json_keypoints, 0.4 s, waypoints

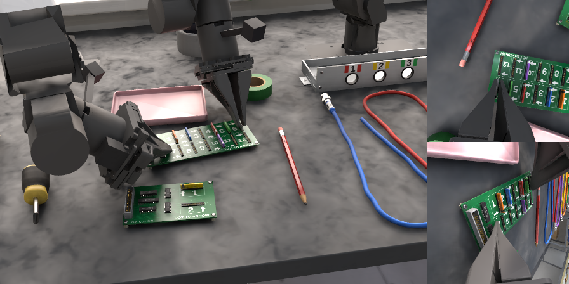R 375 -70 775, -19 75 -63, -12 62 77, 0. L 325 40 783, 46 12 -88, 21 -98 -3, 6. Camera 987 -26 1176, -84 3 -55, 7 100 -4
{"right": {"points": [397.3, -160.0, 851.1, 375.8, -76.2, 767.3, 373.4, -63.8, 782.8]}, "left": {"points": [269.7, 25.2, 888.0, 328.1, 27.6, 782.4, 322.6, 52.8, 783.0]}}

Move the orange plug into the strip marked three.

{"right": {"points": [397.3, -160.1, 851.0, 375.7, -76.3, 767.3, 373.3, -63.8, 782.8]}, "left": {"points": [269.7, 25.2, 890.1, 328.5, 23.7, 783.9, 320.8, 59.3, 785.4]}}
